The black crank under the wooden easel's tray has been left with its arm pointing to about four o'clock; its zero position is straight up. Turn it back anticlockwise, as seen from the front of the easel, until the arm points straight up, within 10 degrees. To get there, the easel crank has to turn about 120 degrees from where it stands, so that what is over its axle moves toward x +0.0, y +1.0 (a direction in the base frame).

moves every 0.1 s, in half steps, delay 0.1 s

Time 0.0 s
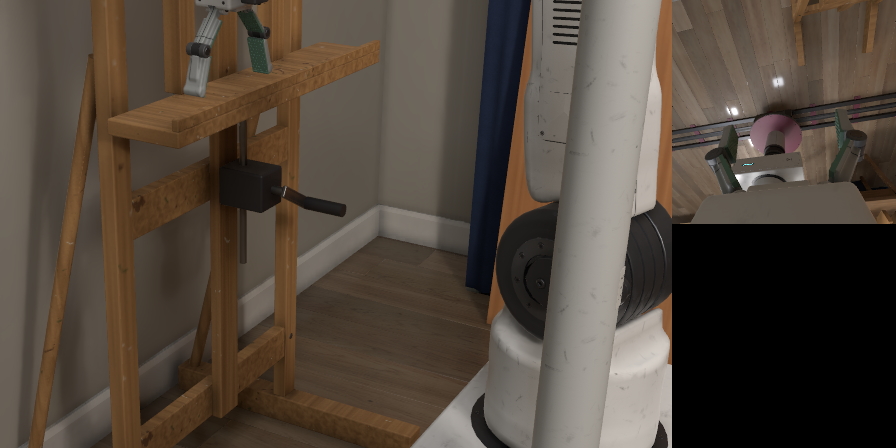C522 R468587584500600500549500587126e552491495

hold
R505504507500500502500
R512514515499502506494
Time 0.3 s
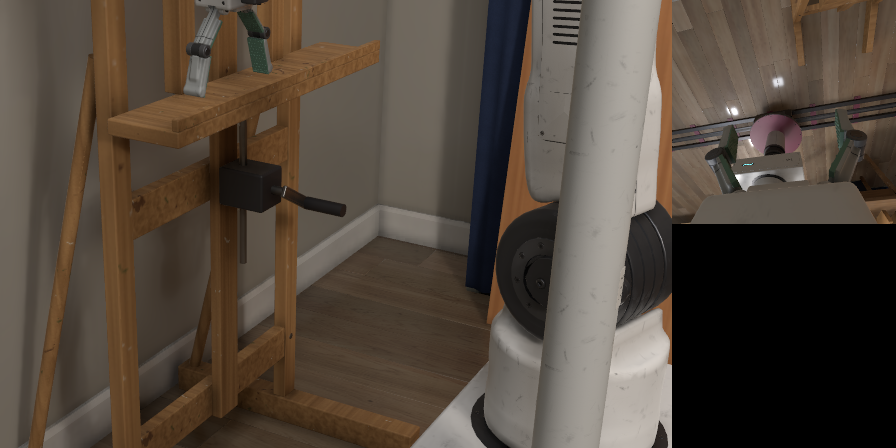C522 R469587584500600500549500587126e552491495

R528530535499504514500
R546550555496508522491
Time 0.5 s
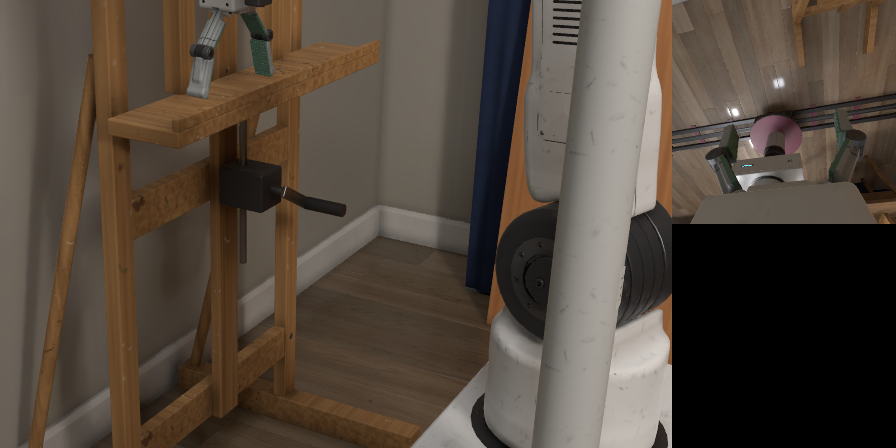C522 R470588585498600500549501587121e552491495

R563564575495510528500
R568572584495512530495
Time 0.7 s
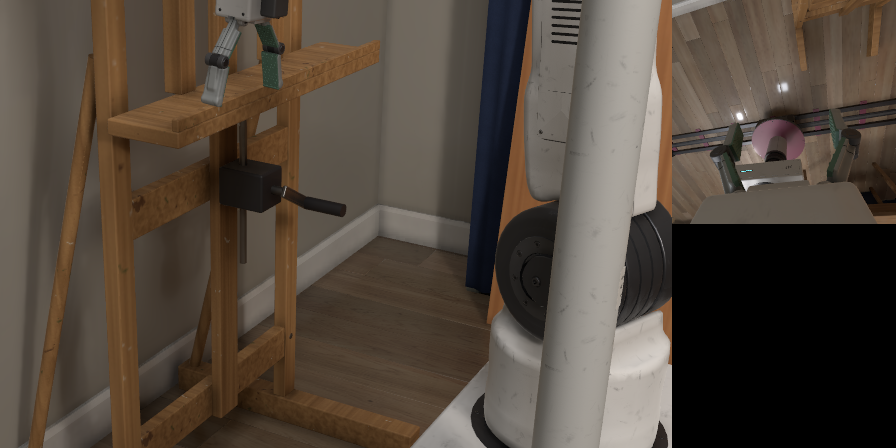C522 R474592590491600498551506586116e553491496

R565572587495512530500
R563574589495512530496
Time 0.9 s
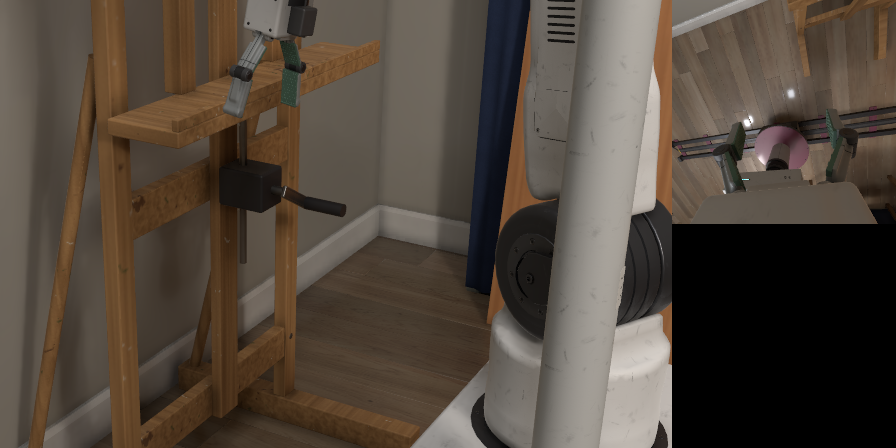C522 R479599598482598497553512584111e552491499

R561572591495512530500
R559572591497512530496
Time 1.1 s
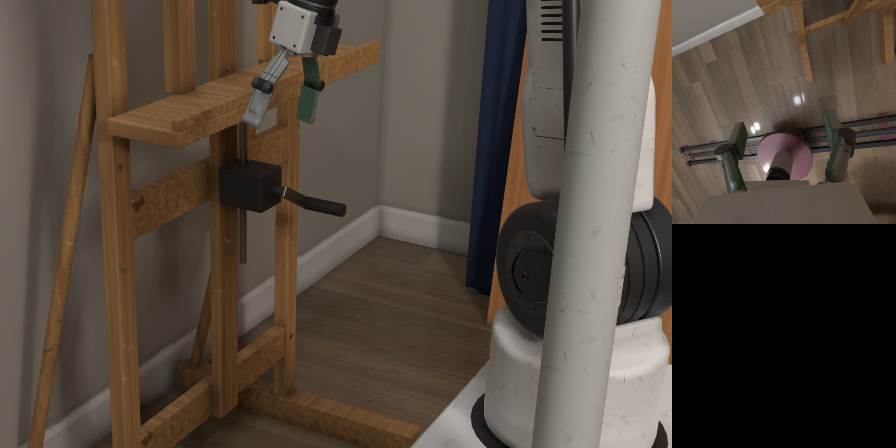C522 R484605605473596496554519582106e551492504

R557572592497510530500
R555572592497510532495
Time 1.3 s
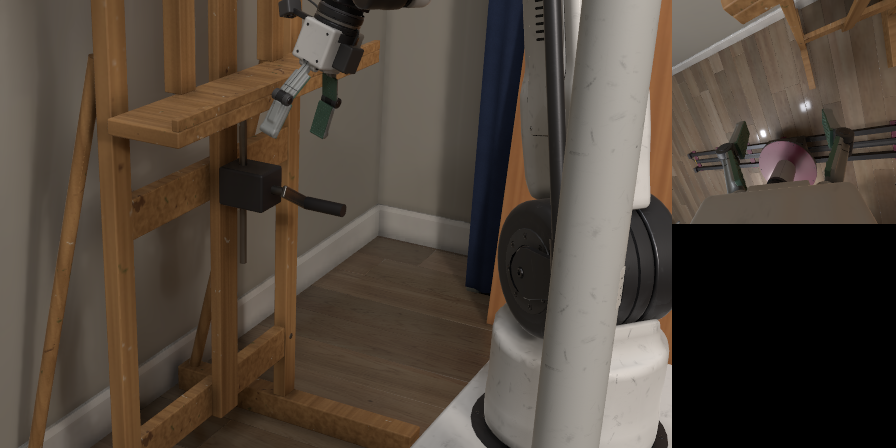C522 R489611613464593496555525580102e550493512

R552572596495512532500
R550572596495512530496
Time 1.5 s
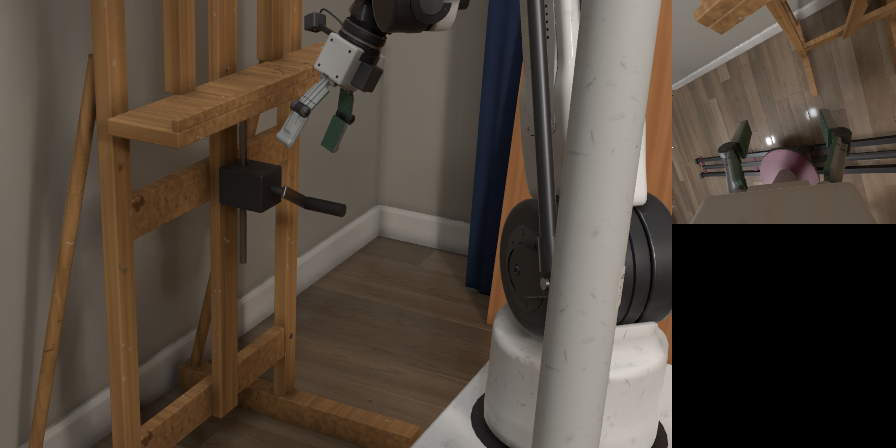C522 R494617621455589495555531578097e550496520

R548572598495512530500
R546572599495512530496
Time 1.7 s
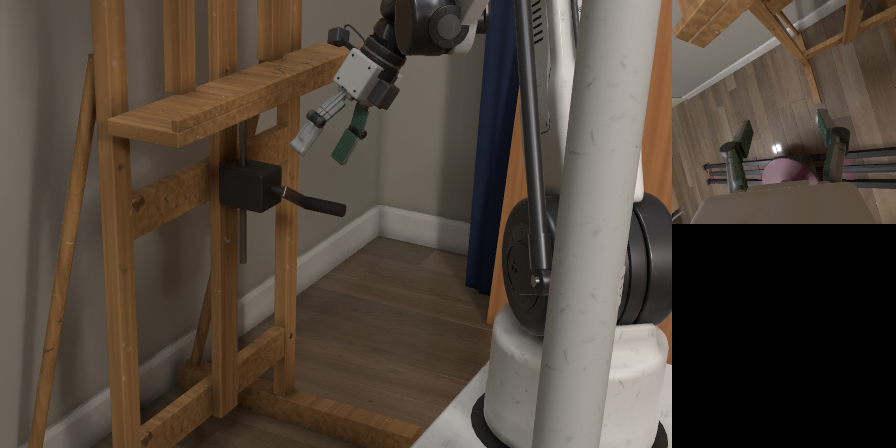C522 R499625632446584496554539574093e551502536

R544572601495512532500
R541572603495512530496
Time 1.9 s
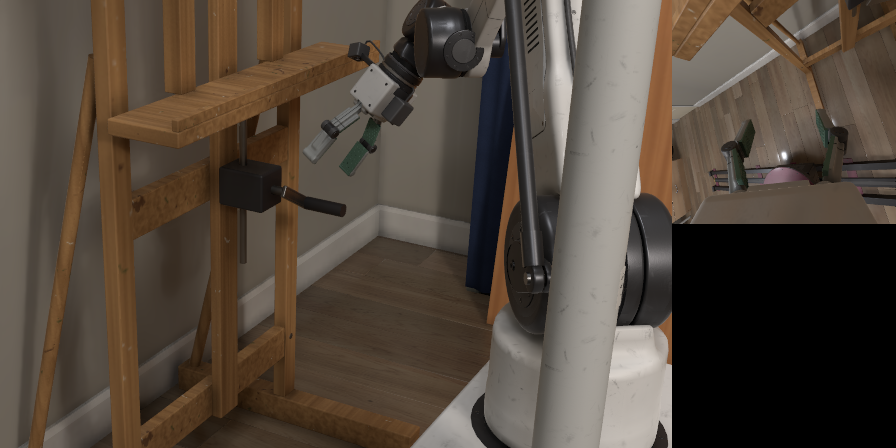C522 R502630638440580496553544572089e552505541

R539572603495510530500
R537572604497510530495
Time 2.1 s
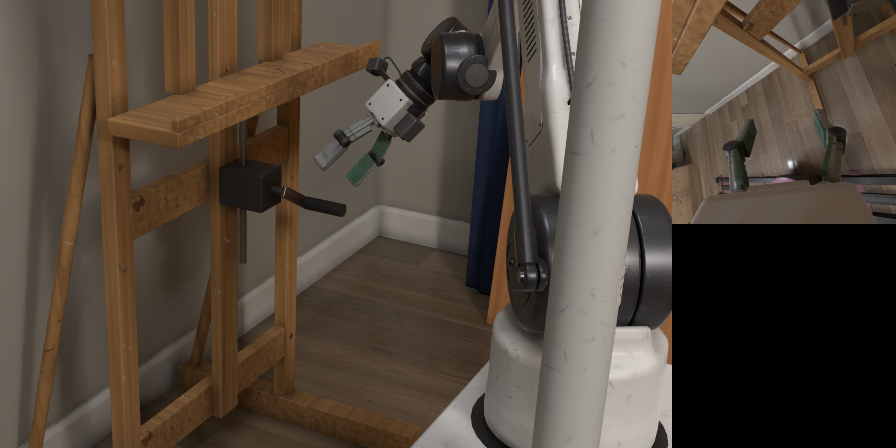C522 R506637649431572497551551569084e556516557

R533572606497512532500
R533572606495512532496
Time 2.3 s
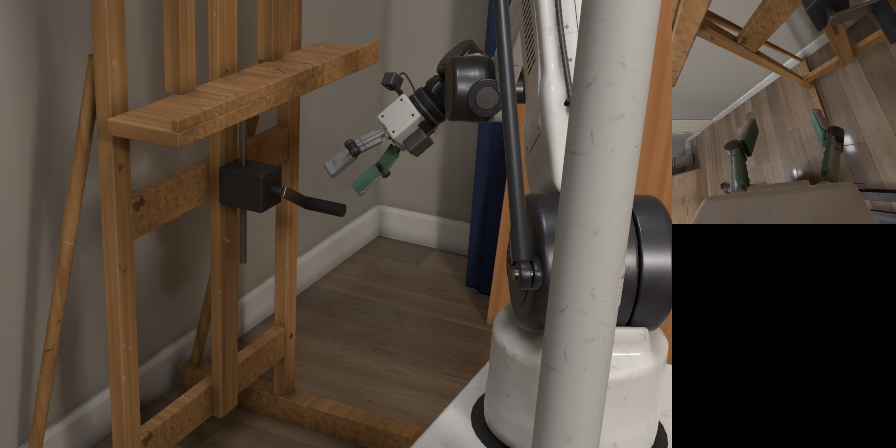C522 R508642656426567498549555568079e557520562

R531572608495512532500
R529572610495512530496
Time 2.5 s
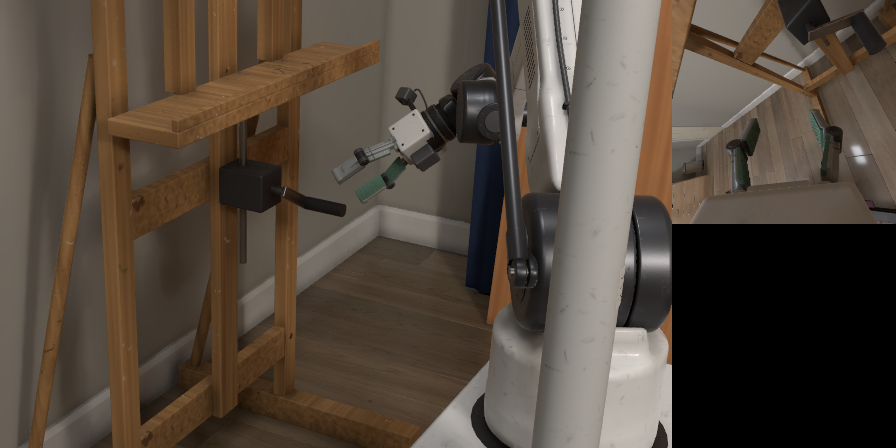C522 R511650667419558500544562564075e561535575

R525570611495512530500
R523572611495512530497
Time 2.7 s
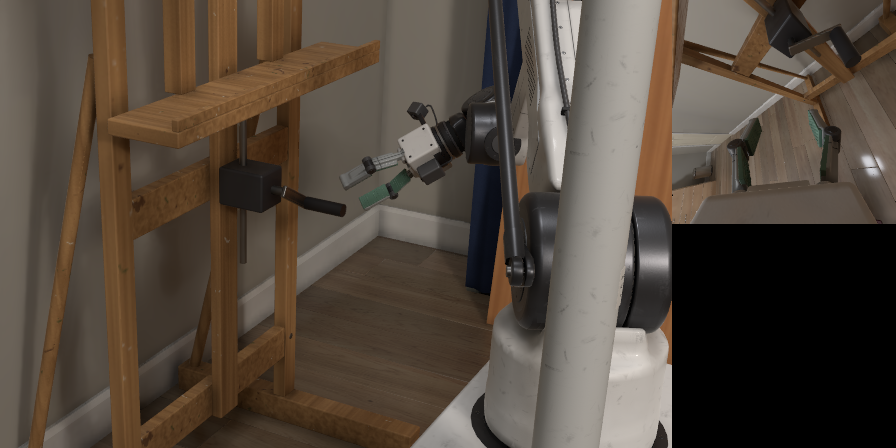C522 R513654675415553501542566562071e563541579

R521568607497512530500
R518562598497512528500
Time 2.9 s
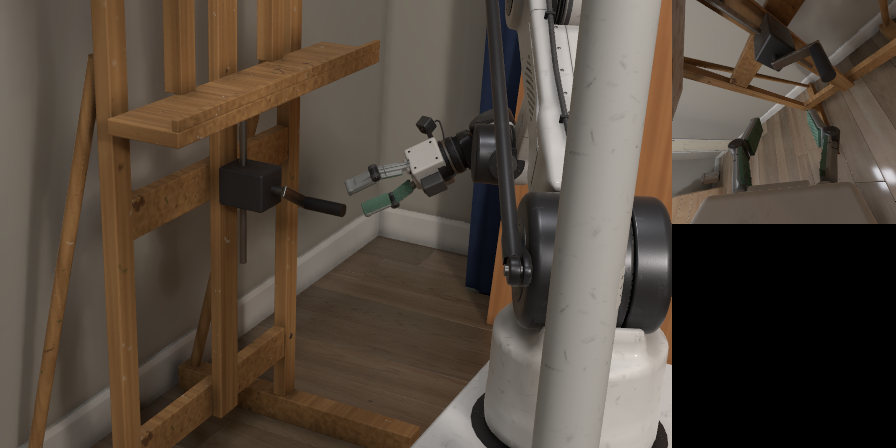C522 R515660684411545503538571560067e565553586

R514548580498510522500
R508534557498506516500
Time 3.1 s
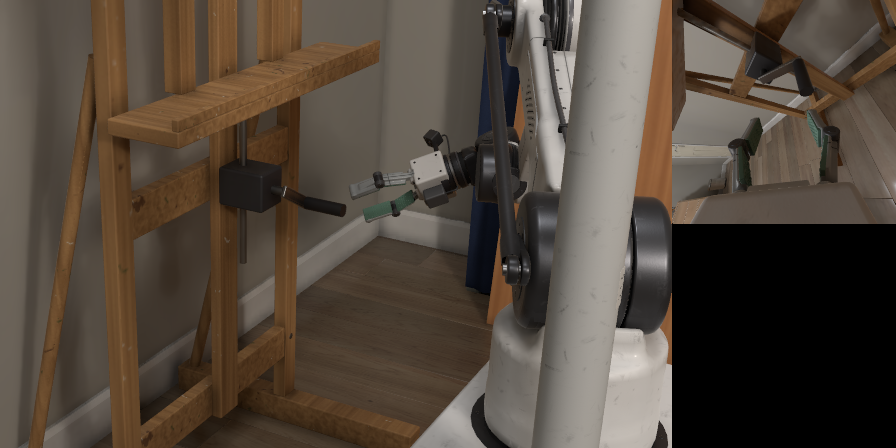C522 R516666693407538505533574558067e567566591

R505520533499504510500
hold
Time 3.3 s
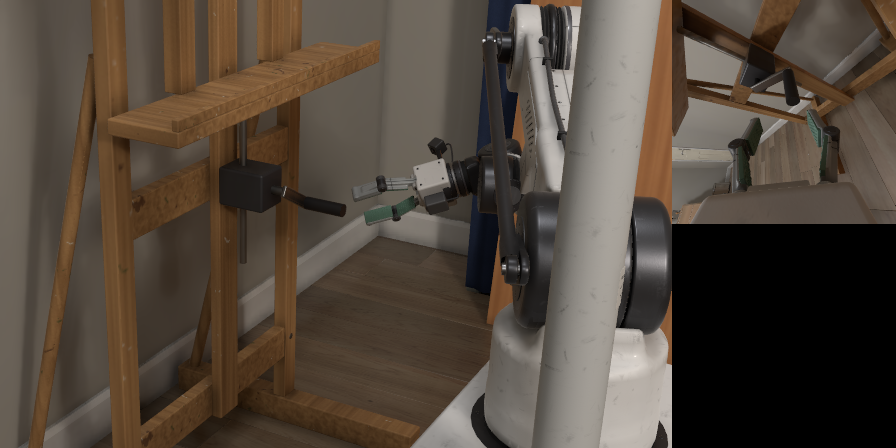C522 R517668697406533506531576557067e568575594

hold
hold
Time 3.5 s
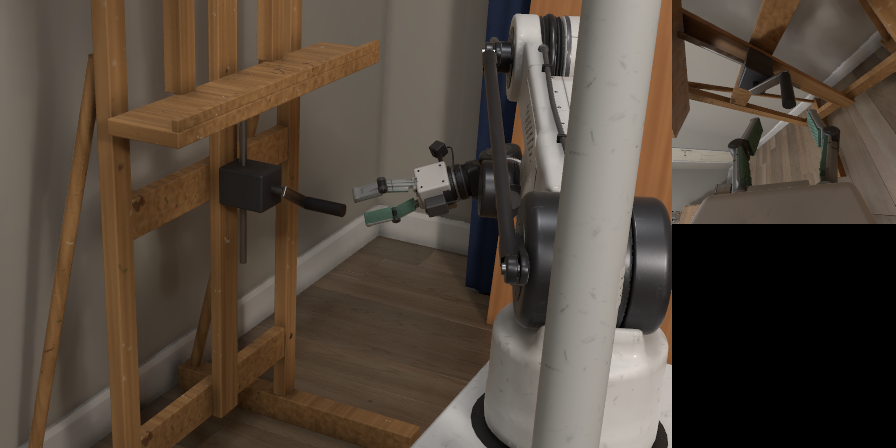C522 R517669698406532507530577557067e569578594

R498502502500500500495
R489504505502500498500
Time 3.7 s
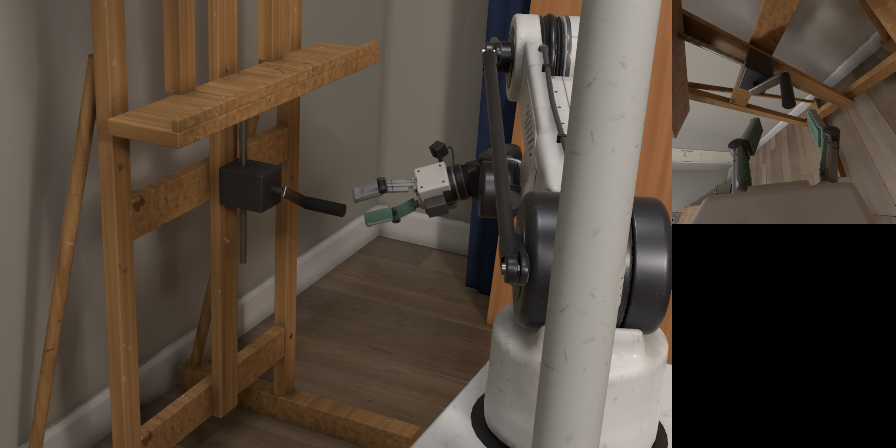C522 R517669698406532507530577557067e569578594

R479506512502500498489
R464510518504500496500
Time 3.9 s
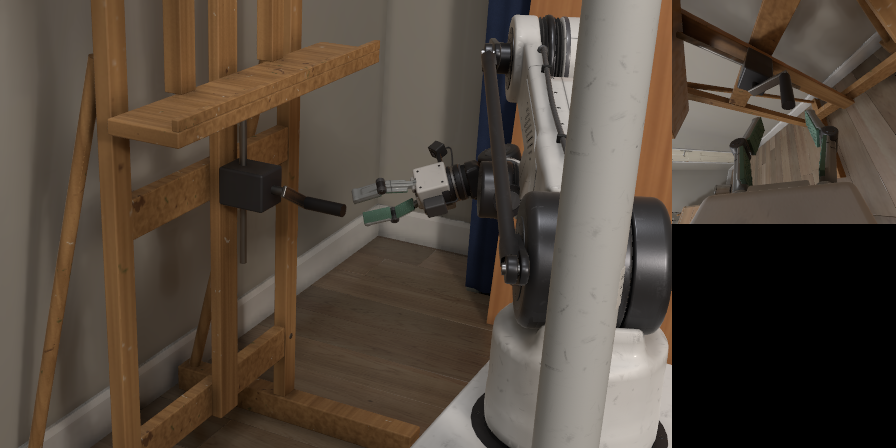C522 R516669699406532507531576557060e569578594

R453512523506500497492
R447514527506502497500
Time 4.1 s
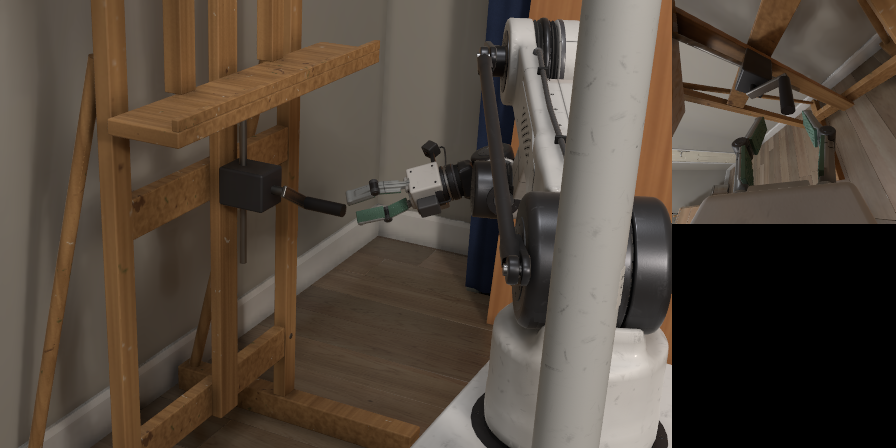C522 R512671701406533508531575558049e566580595

R443514526506502497494
R447514527506502497500
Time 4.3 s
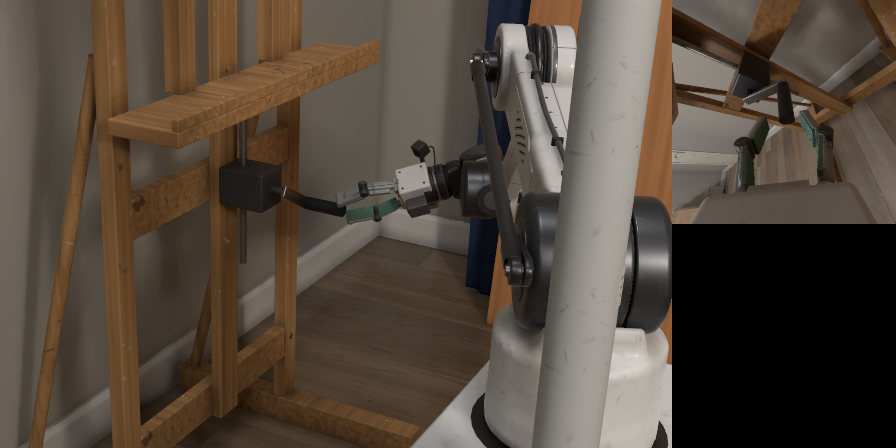C522 R508671703406534508532574559046e565581595

R453514523506500497500
R466510519
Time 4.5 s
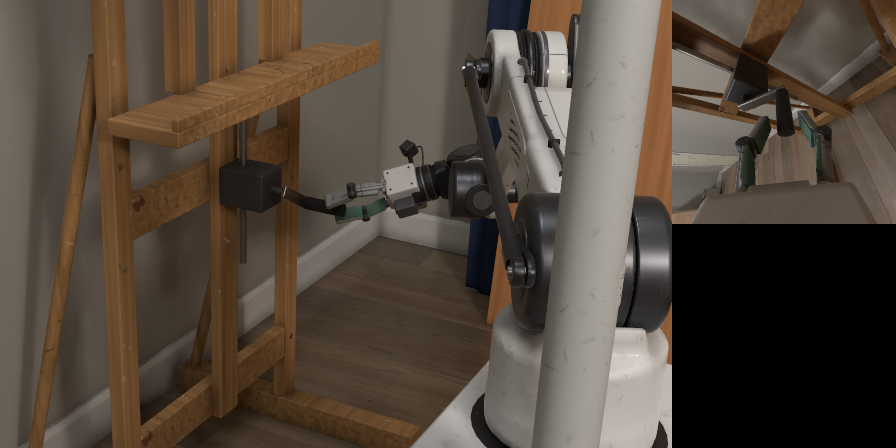C522 R504673705407535509533572561043e562583596

R477506512504500498500
R489504505
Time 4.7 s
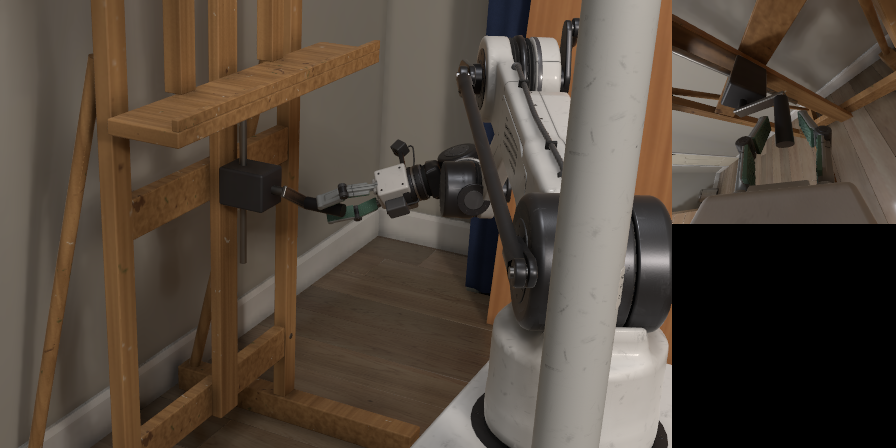C522 R501674706407535509533571562043e560586596

R494502501
hold
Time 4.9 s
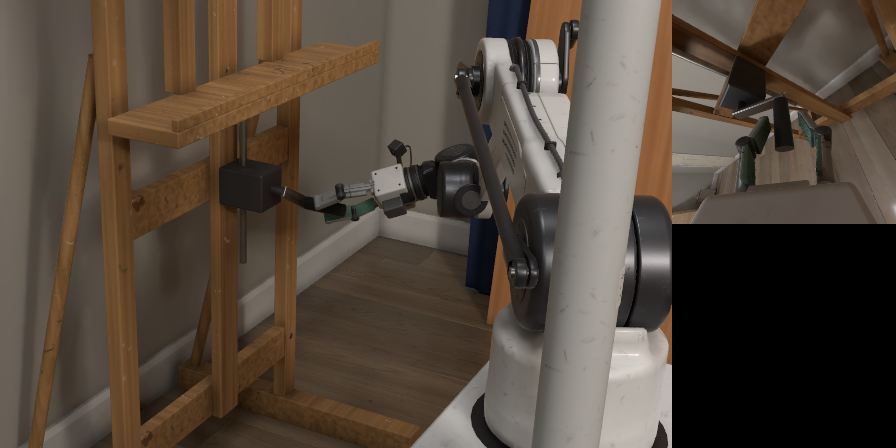C522 R500674707407535510533571562043e559586596

R500500500500500500478
hold
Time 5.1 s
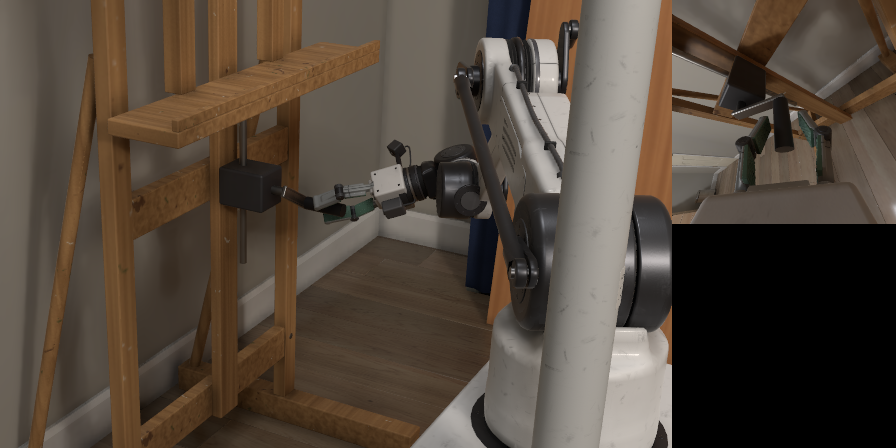C522 R499674707407535510533571562042e559586596

hold
hold
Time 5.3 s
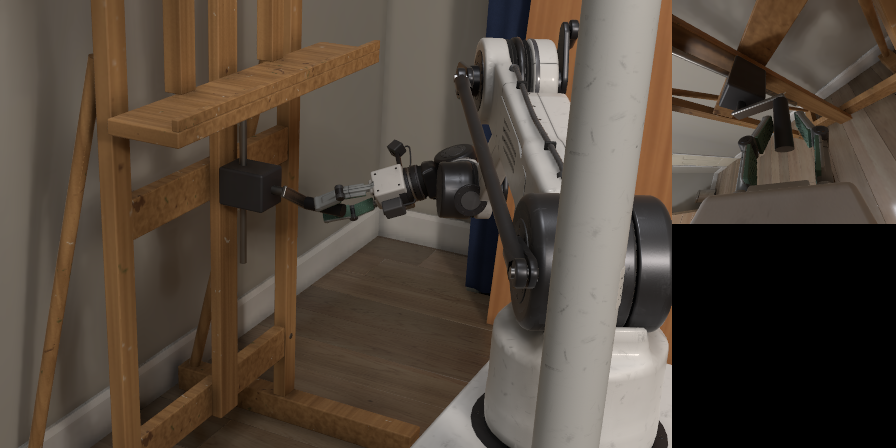C522 R500674707407535510533571562028e559586596

hold
hold
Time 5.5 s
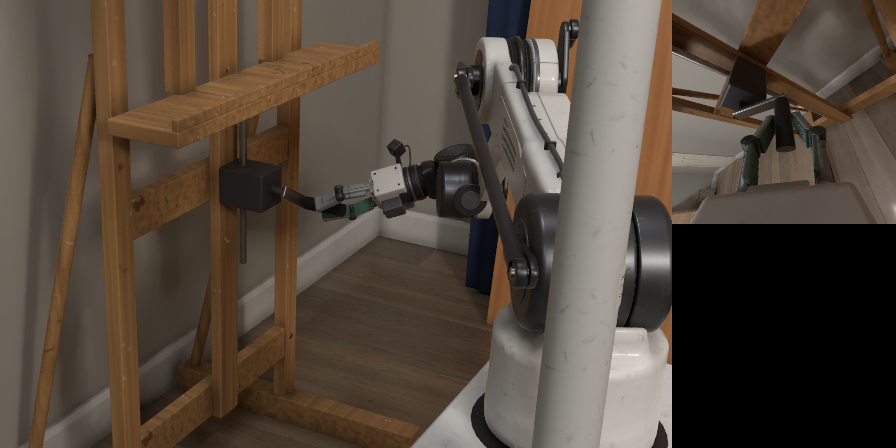C522 R499674706407535510533571562025e559586596

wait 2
R502496504502502498500
R505488509504502496500
R507472513511502493500
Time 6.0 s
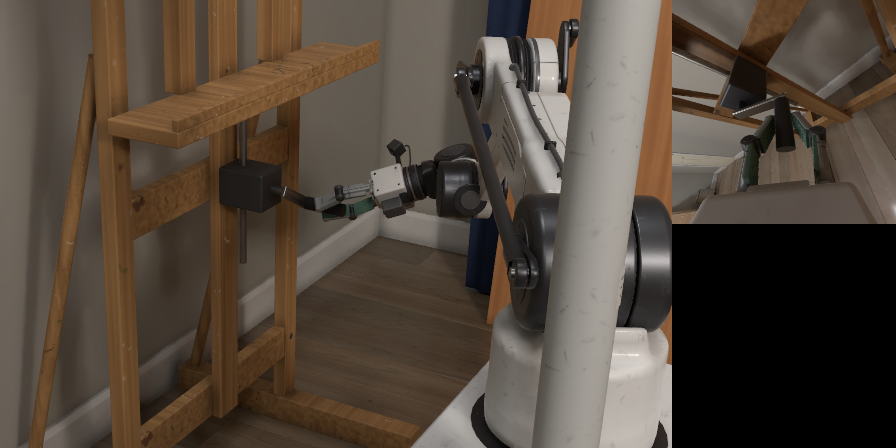C522 R499673707407536510534570563025e559585596

R510456517513502491500
R508444515517500492500
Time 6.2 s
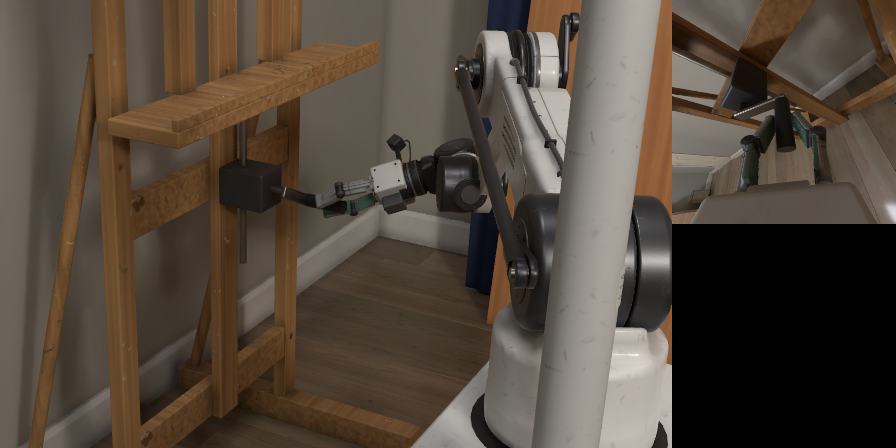C522 R500671707408537511535567565025e559584596

R505440511517500492500
R502438502519500492500
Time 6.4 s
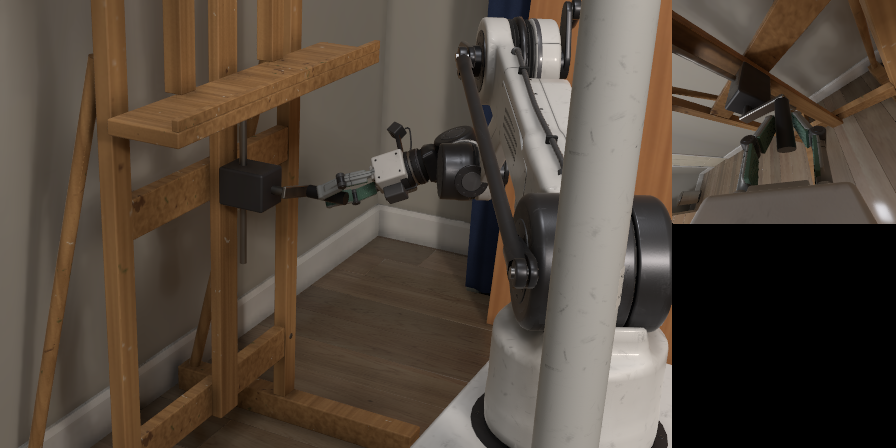C522 R501666709409540514538562569025e559577594

R498438496519500492500
R494440485519500492506
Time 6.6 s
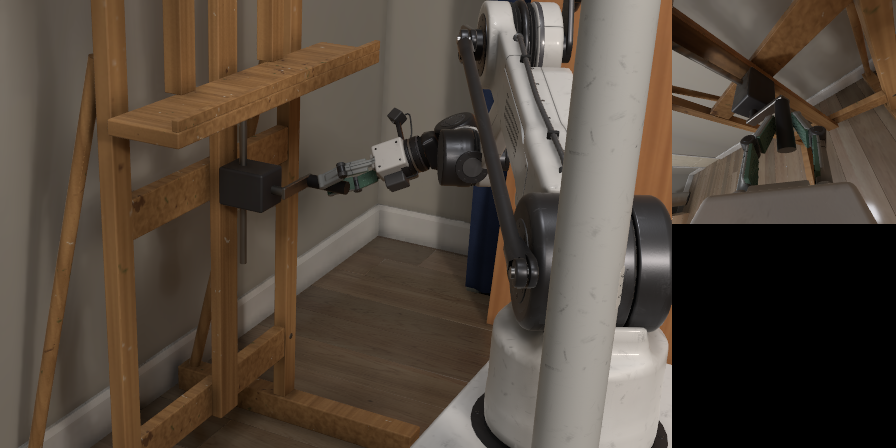C522 R501661709411542517540556572025e559571593

R488440479517498492500
R485444470517498490500
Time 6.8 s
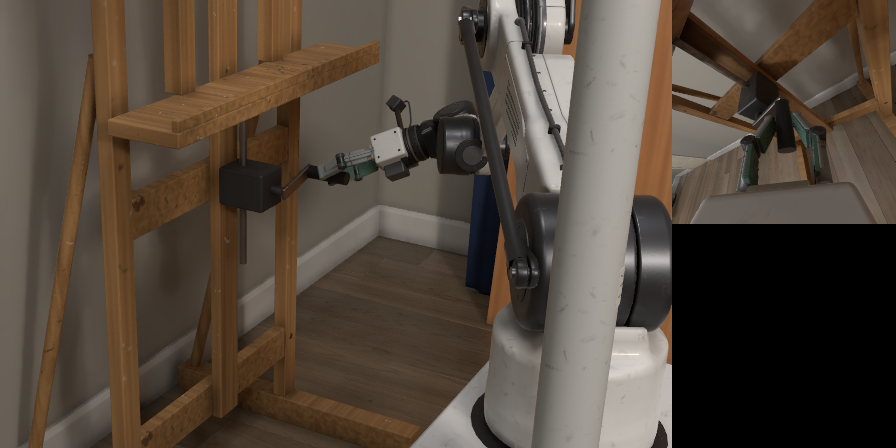C522 R501656709412543520542551575025e558564591

R480450462517498490500
R476456457517498490500
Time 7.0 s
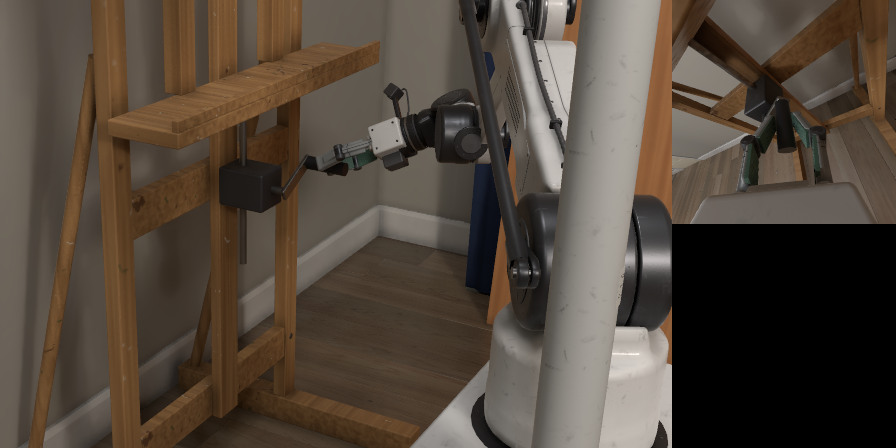C522 R499651706413545523544545578025e557557588

R473464453517498490500
R471472449515496490500
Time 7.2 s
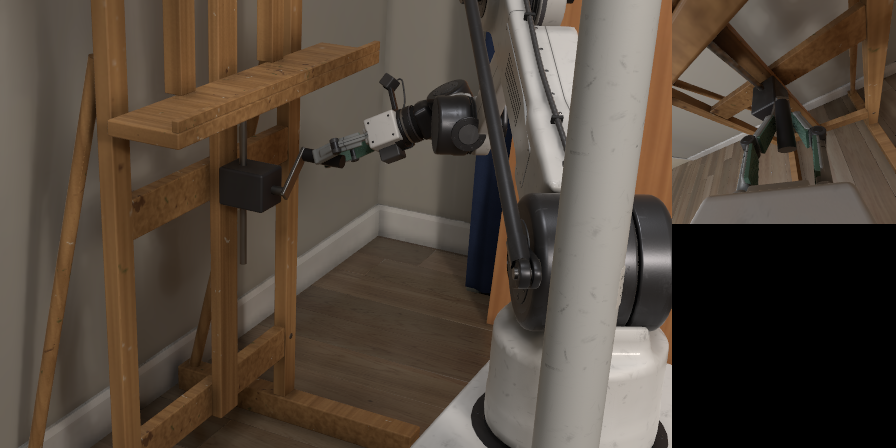C522 R498649704415546525545541579025e557554586

R469478447515496490500
R469486448515496492500
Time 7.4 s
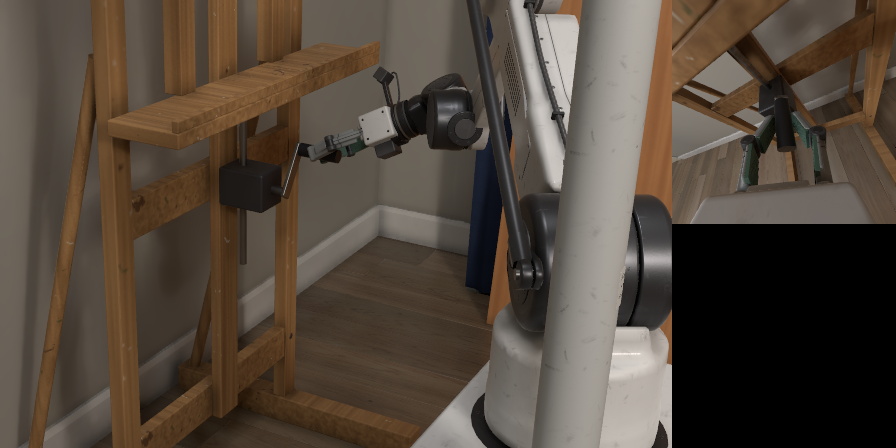C522 R496645699416547527546534582025e555545582

R473492455513498491500
R477498465511498495500
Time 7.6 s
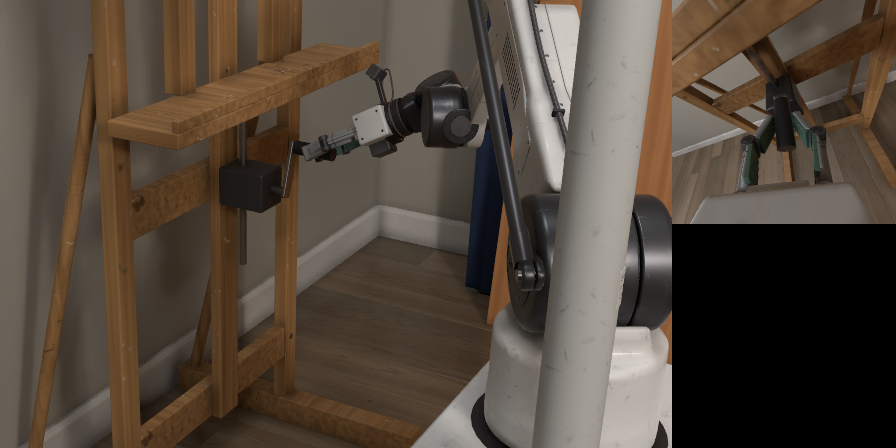C522 R494645696417548529546530584025e554543580

R482500476506498497500
R488502485
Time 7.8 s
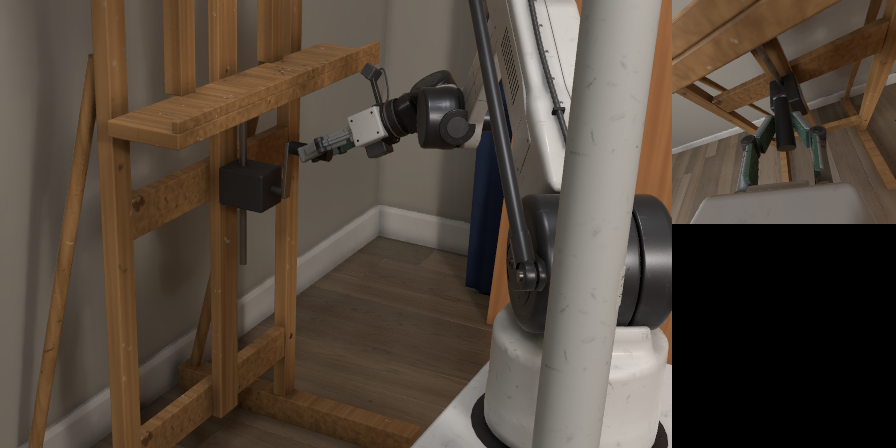C522 R493644693418548531547526584025e553540578

hold
R494502495
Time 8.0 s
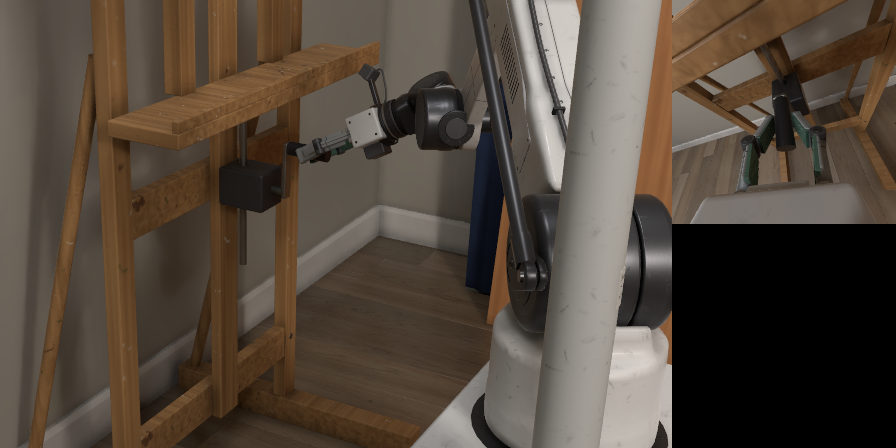C522 R492644692418548531547525585025e552539578

hold
hold
R496502498498500500514
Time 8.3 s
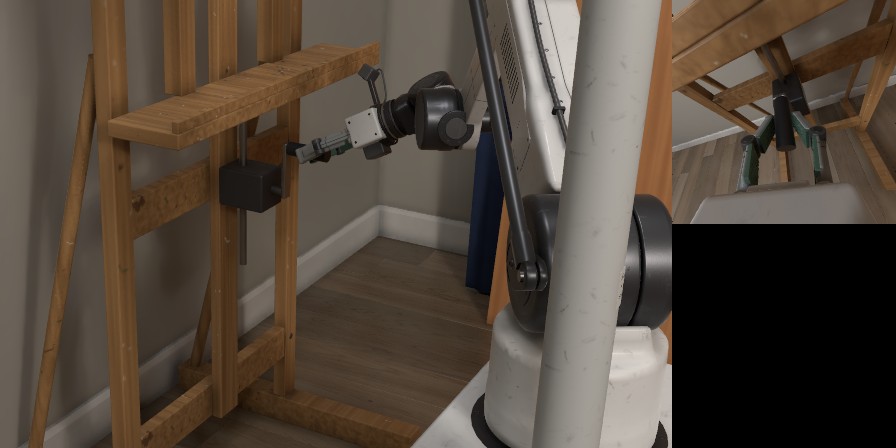C522 R492644692418548531547525585025e552539578

hold
hold
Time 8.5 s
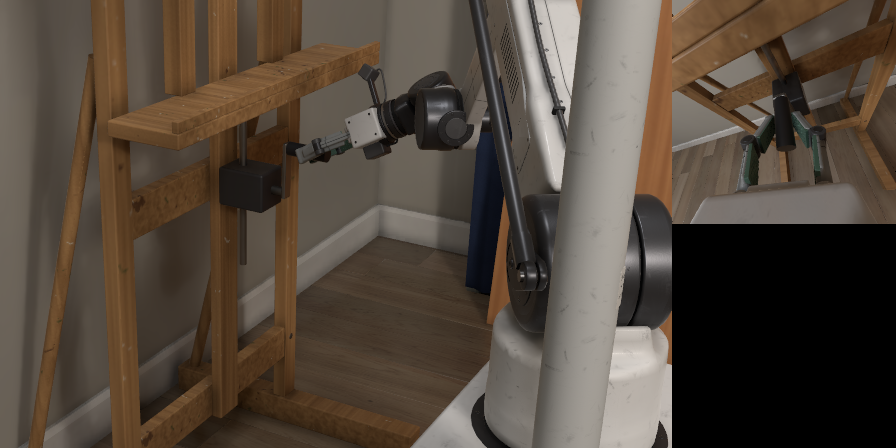C522 R492644692418548531547525585028e552539577

hold
hold
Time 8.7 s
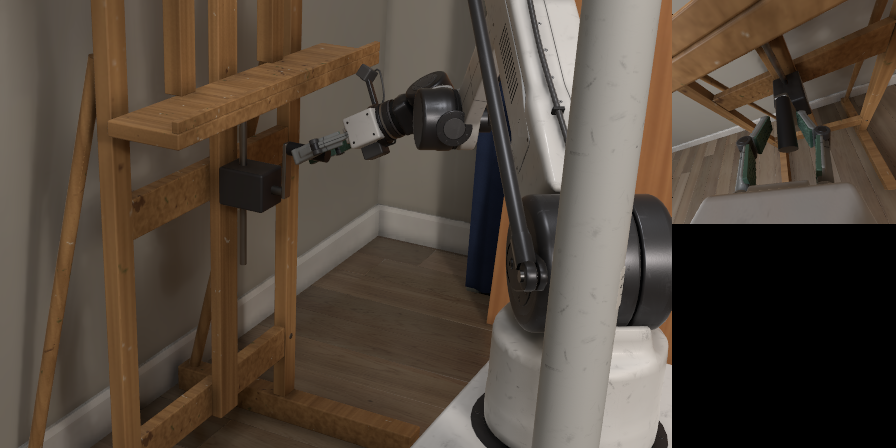C522 R491644692418549531547525585039e552539577

hold
R506498497500498500540
R517496492500498500540
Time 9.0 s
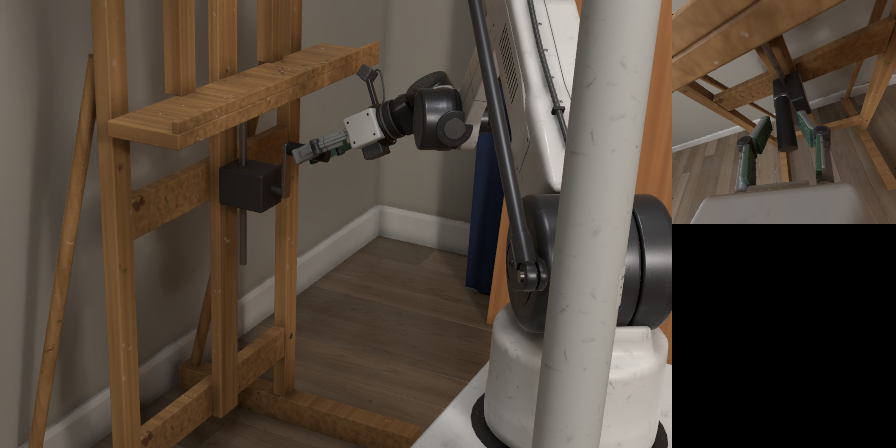C522 R491644692418549530547525585039e552539577

R540488482500500500540
R568482469500500500540
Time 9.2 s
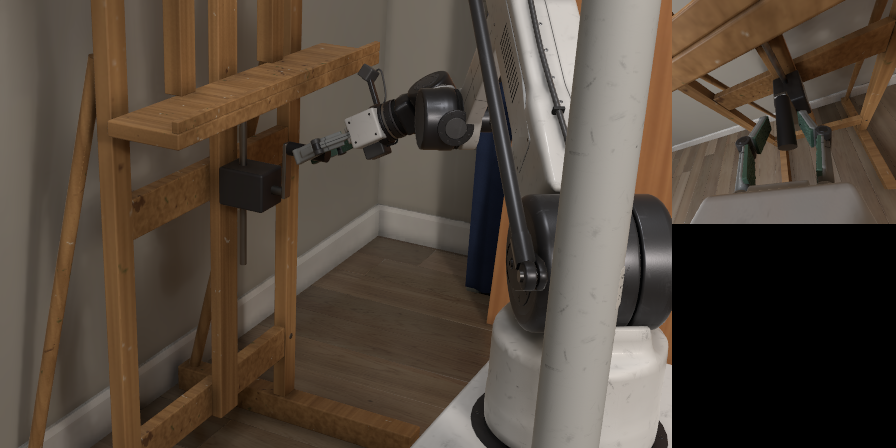C522 R492644691418549530546525585047e552539577

R589474457500500500540
R600472452500500500537
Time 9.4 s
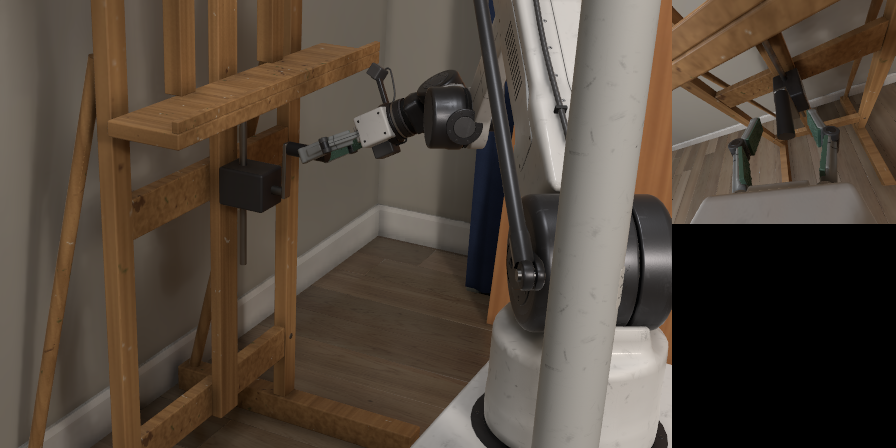C522 R497643689418549530546525585074e555536576

R598472452500500500534
R591474457
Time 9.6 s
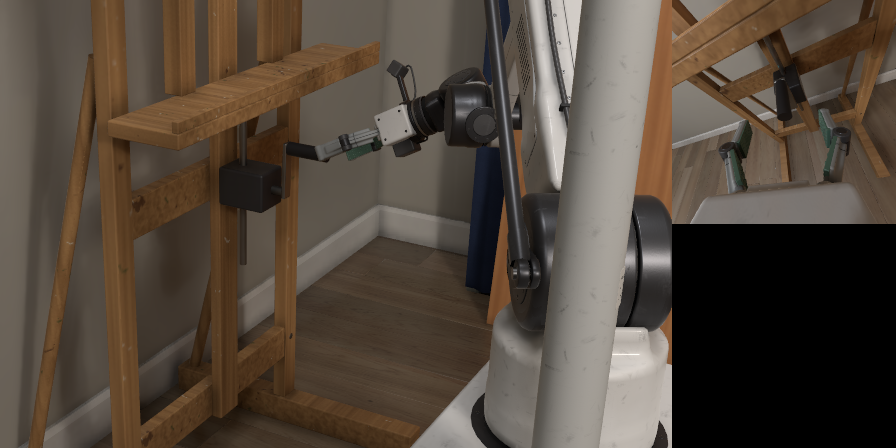C522 R506640685418549530546525585102e559533573

R574480466500500500510
R553484475
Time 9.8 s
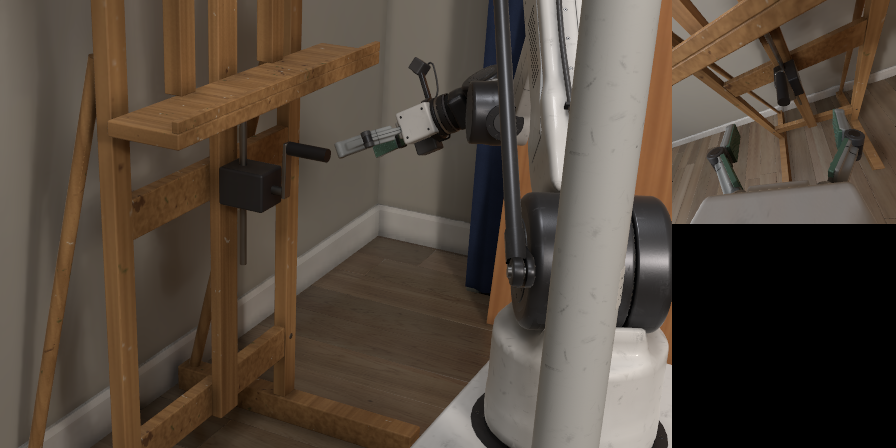C522 R514638681418548531547525585122e563529571

R530492485
R515496494
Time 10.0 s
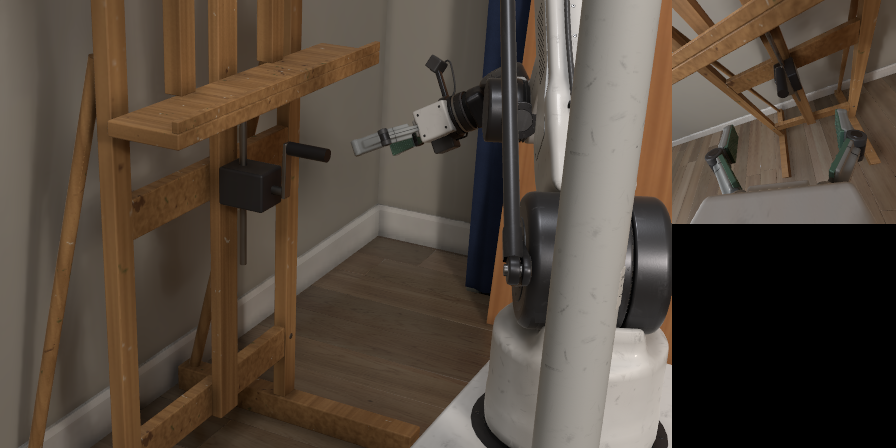C522 R520636679418548531547525585126e566527568

hold
hold
